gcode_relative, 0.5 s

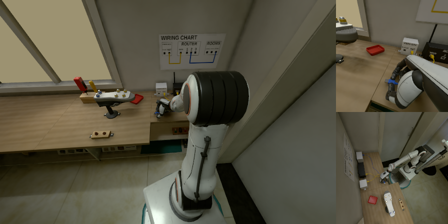R 599 -58 799, 18 46 -87, 93 -36 0, 0, tips 25 52 154, 27 82 156, 9 61 92, -14 58 82, -31 58 74. Base. Camera 15 121 1424, 64 -30 -71, -42 -91 0

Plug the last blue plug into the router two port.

G91 G1 X-0.6 Y0.1 Z4.6 A0.0 B0.0 C0.0 S0.5
M100 (thumb) -0.3 -0.8 1.1
M100 (index) -0.4 1.1 0.9
M100 (middle) 0.0 2.3 -1.7
M100 (ring) -0.4 2.8 -1.3
M100 (little) -0.3 0.6 -0.9
